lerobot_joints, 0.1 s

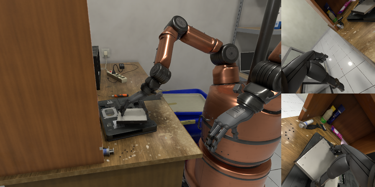R joints 4 56 26 95 74 -49 -73, 595 -50 68, 5 5 -100, 95 -30 3, 81, tips 12 -17 100, 18 94 101, 3 95 102, -10 94 100. L joints 6 12 -15 127 -25 0 -1, 438 302 146, -1 0 -100, -100 0 1, 81, tips 13 10 103, 18 -89 104, 3 -89 105, -11 -90 102. Torso joints 35. Camera 803 627 483, -30 -86 -40, -94 33 0
{"right_j1.pos": 3.5, "right_j2.pos": 56.3, "right_j3.pos": 26.0, "right_j4.pos": 95.1, "right_j5.pos": 74.2, "right_j6.pos": -49.4, "right_j7.pos": -72.8, "right_grip.pos": 100, "right_thumb_x.pos": 12.3, "right_thumb_y.pos": -16.9, "right_thumb_z.pos": 100.1, "right_index_x.pos": 17.7, "right_index_y.pos": 94.4, "right_index_z.pos": 101.2, "right_middle_x.pos": 3.1, "right_middle_y.pos": 95.0, "right_middle_z.pos": 102.0, "right_ring_x.pos": -10.2, "right_ring_y.pos": 94.3, "right_ring_z.pos": 99.9, "left_j1.pos": 6.3, "left_j2.pos": 12.3, "left_j3.pos": -15.3, "left_j4.pos": 127.3, "left_j5.pos": -25.5, "left_j6.pos": -0.1, "left_j7.pos": -1.2, "left_grip.pos": 100, "left_thumb_x.pos": 12.6, "left_thumb_y.pos": 10.3, "left_thumb_z.pos": 103.3, "left_index_x.pos": 17.7, "left_index_y.pos": -89.0, "left_index_z.pos": 104.3, "left_middle_x.pos": 3.3, "left_middle_y.pos": -89.5, "left_middle_z.pos": 105.3, "left_ring_x.pos": -10.6, "left_ring_y.pos": -90.1, "left_ring_z.pos": 102.1, "t1.pos": 35.2}

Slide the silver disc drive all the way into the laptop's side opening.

{"right_j1.pos": -0.1, "right_j2.pos": 60.2, "right_j3.pos": 26.7, "right_j4.pos": 89.1, "right_j5.pos": 76.2, "right_j6.pos": -48.2, "right_j7.pos": -79.0, "right_grip.pos": 100, "right_thumb_x.pos": 12.3, "right_thumb_y.pos": -3.5, "right_thumb_z.pos": 104.2, "right_index_x.pos": 17.6, "right_index_y.pos": 85.8, "right_index_z.pos": 104.1, "right_middle_x.pos": 2.8, "right_middle_y.pos": 92.1, "right_middle_z.pos": 102.5, "right_ring_x.pos": -10.0, "right_ring_y.pos": 91.6, "right_ring_z.pos": 100.8, "left_j1.pos": 6.2, "left_j2.pos": 12.2, "left_j3.pos": -15.3, "left_j4.pos": 127.3, "left_j5.pos": -25.5, "left_j6.pos": -0.1, "left_j7.pos": -1.2, "left_grip.pos": 100, "left_thumb_x.pos": 12.6, "left_thumb_y.pos": 10.3, "left_thumb_z.pos": 103.3, "left_index_x.pos": 17.8, "left_index_y.pos": -89.0, "left_index_z.pos": 104.3, "left_middle_x.pos": 3.3, "left_middle_y.pos": -89.5, "left_middle_z.pos": 105.3, "left_ring_x.pos": -10.6, "left_ring_y.pos": -90.1, "left_ring_z.pos": 102.1, "t1.pos": 35.2}
